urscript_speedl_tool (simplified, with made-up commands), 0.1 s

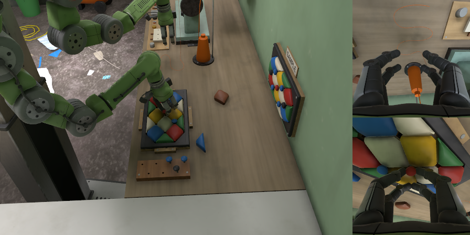R -88 872 1002, 19 97 15, -60 -1 80, 17, tips 18 -17 146, 18 17 146, -18 7 143, -18 -6 143. L -83 775 1393, 7 99 7, -1 -7 100, 46, tips 18 31 146, 18 -31 147, -18 -31 146, -18 31 146. Base. Camera 1704, -4 68 73, 100 6 0

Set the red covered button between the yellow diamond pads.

right: speedl(in_tool([0.000, 0.000, 0.000, 0.00, 0.00, 0.00]), a=5)
right: rq_move(249)
right: set_thumb([0.000, -0.035, 0.011])
right: set_index([0.000, 0.046, 0.017])
right: set_middle([0.000, 0.017, 0.014])
right: set_ring([0.000, -0.017, 0.014])
left: speedl(in_tool([0.000, 0.000, 0.000, 0.00, 0.00, 0.00]), a=5)
left: rq_move(161)
left: set_thumb([0.000, 0.000, 0.000])
left: set_index([0.000, 0.000, 0.000])
left: set_middle([0.000, 0.000, 0.000])
left: set_ring([0.000, 0.000, 0.000])
set_base([0.000, 0.000, 0.00])
